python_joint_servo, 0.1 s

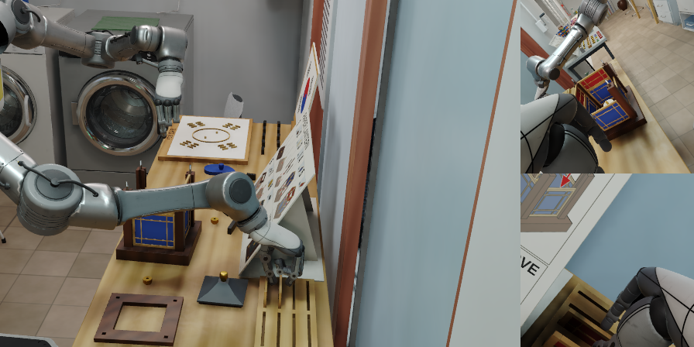R joints 52 27 -52 63 31 -55 45, 823 -188 55, 1 0 -100, 100 3 1, 6, tips 16 35 134, 17 67 136, 7 47 80, -11 43 71. L joints 23 62 -18 131 90 -76 -25, 481 250 202, 0 0 -100, -17 98 0, 17, tips 15 -27 134, 16 -75 136, 7 -46 80, -11 -44 71. Torso joints 760. Base. Camera 848 -1397 842, -6 91 -41, 100 9 4
right.servo_j([0.910, 0.480, -0.910, 1.106, 0.549, -0.967, 0.791])
right.gripper.move(0.006)
right.move_thumb(0.016, 0.035, 0.134)
right.move_index(0.017, 0.067, 0.136)
right.move_middle(0.007, 0.047, 0.080)
right.move_ring(-0.011, 0.043, 0.071)
left.servo_j([0.403, 1.090, -0.313, 2.286, 1.574, -1.331, -0.431])
left.gripper.move(0.017)
left.move_thumb(0.015, -0.027, 0.134)
left.move_index(0.016, -0.075, 0.136)
left.move_middle(0.007, -0.046, 0.080)
left.move_ring(-0.011, -0.044, 0.071)
torso.move(0.760)
base.move(0.000, 0.000, 0.000)

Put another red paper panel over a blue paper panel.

right.servo_j([0.910, 0.480, -0.911, 1.106, 0.548, -0.967, 0.792])
right.gripper.move(0.002)
right.move_thumb(0.016, 0.038, 0.134)
right.move_index(0.017, 0.062, 0.136)
left.move_index(0.016, -0.075, 0.135)
left.move_middle(0.007, -0.047, 0.080)
left.move_ring(-0.011, -0.043, 0.070)
